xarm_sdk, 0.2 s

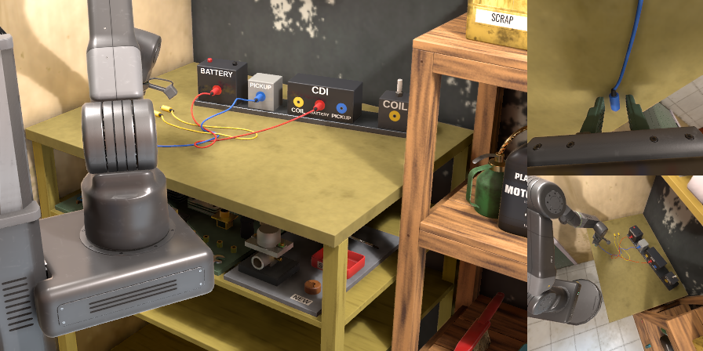R 210 496 15, -30 9 -95, -30 -95 0, 31. Base. Camera -347 -1293 811, 42 80 -43, 89 -46 -1
arm.set_servo_cartesian([210.2, 495.7, 14.7, 179.7, 18.0, -17.5])
arm.set_gripper_position(237)
base.move(0.0, 0.0, 0.0)

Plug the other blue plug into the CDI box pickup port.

arm.set_servo_cartesian([210.3, 495.6, 14.9, 180.2, 18.2, -16.9])
arm.set_gripper_position(0)
